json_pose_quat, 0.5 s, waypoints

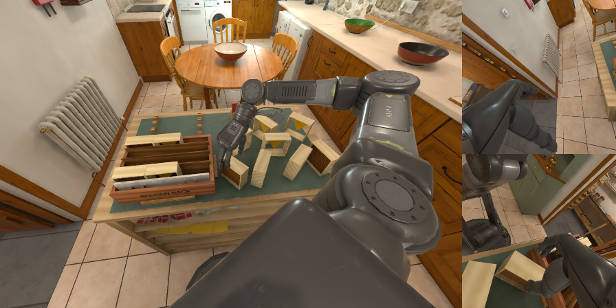R 330 -274 152, -1 1 -100, -18 98 1, 55, tips 15 12 124, 24 82 126, 7 82 125, -10 40 66, -21 39 60. L 458 428 531, 0 0 -100, -100 0 0, 96, tips 15 12 123, 21 -106 124, 4 -106 125, -13 -107 122, -28 -104 102. Base. Head -38 50. Camera 53 -47 604, 50 -39 -77, -61 -79 0
{"right": {"position": [0.330, -0.274, 0.152], "rotation": [0.002, 0.091, -0.996, -0.007], "gripper": 0.055, "thumb": [0.015, 0.012, 0.124], "index": [0.024, 0.082, 0.126], "middle": [0.007, 0.082, 0.125], "ring": [-0.010, 0.040, 0.066], "little": [-0.021, 0.039, 0.060]}, "left": {"position": [0.458, 0.428, 0.531], "rotation": [0.003, 0.707, -0.707, 0.000], "gripper": 0.096, "thumb": [0.015, 0.012, 0.123], "index": [0.021, -0.106, 0.124], "middle": [0.004, -0.106, 0.125], "ring": [-0.013, -0.107, 0.122], "little": [-0.028, -0.104, 0.102]}, "base": [0.000, 0.000, 0.000], "head": [-0.659, 0.876]}

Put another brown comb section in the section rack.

{"right": {"position": [0.330, -0.275, 0.123], "rotation": [-0.001, 0.092, -0.996, -0.005], "thumb": [0.015, 0.011, 0.124], "middle": [0.006, 0.081, 0.125], "ring": [-0.010, 0.041, 0.066]}, "left": {"position": [0.458, 0.429, 0.531]}, "head": [-0.662, 0.875]}
